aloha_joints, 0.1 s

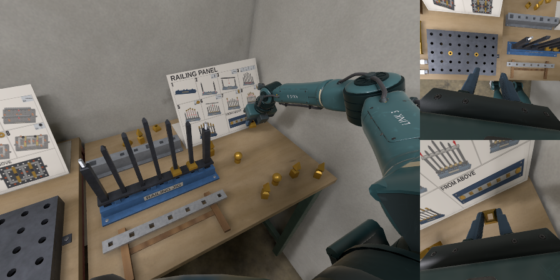R joints 86 51 -115 53 -82 39 16, 627 -498 79, 45 -9 -89, -20 -98 0, 29. L joints 147 69 -119 125 -74 85 43, 387 273 375, 33 -6 -94, -17 -99 0, 45. Torso joints 414. Base. Head -27 41. Camera 105 -38 570, 67 -34 -66, -45 -89 0
[2.563, 1.197, -2.082, 2.181, -1.293, 1.484, 0.755, 0.41, 1.492, 0.884, -2.014, 0.925, -1.433, 0.681, 0.281, 0.26, 0.414, 0.000, 0.000, 0.000, -0.463, 0.719]

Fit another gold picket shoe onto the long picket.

[2.563, 1.197, -2.083, 2.181, -1.293, 1.484, 0.755, 0.41, 1.618, 0.907, -2.046, 1.083, -1.530, 0.756, 0.420, 0.00, 0.414, 0.000, 0.000, 0.000, -0.463, 0.719]
